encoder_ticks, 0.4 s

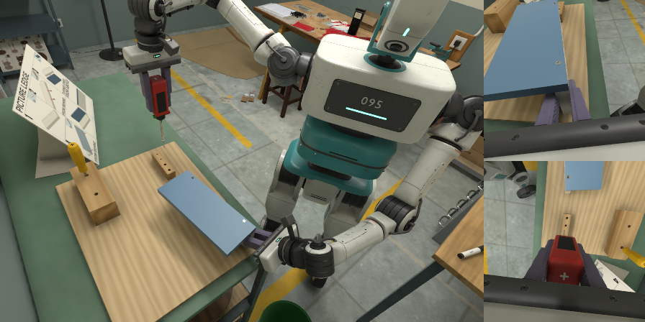R joints 44 124 -37 109 -64 93 -61, 246 -540 289, -1 -1 -100, 85 -53 0, 42. L joints 36 -11 -37 65 -115 83 -72, 396 -208 44, -31 -75 -58, -93 38 0, 18. Torso joints 391. Base. Camera 814 -132 757, -69 -17 -70, -34 93 10
2546,3454,1626,3287,1316,3110,1359,42,2457,1923,1626,2791,744,2989,1232,18,391,0,0,2048

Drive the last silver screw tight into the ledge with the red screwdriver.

2376,3376,1888,3359,1348,3130,1575,32,2456,1924,1625,2793,743,2988,1232,0,391,0,0,2048
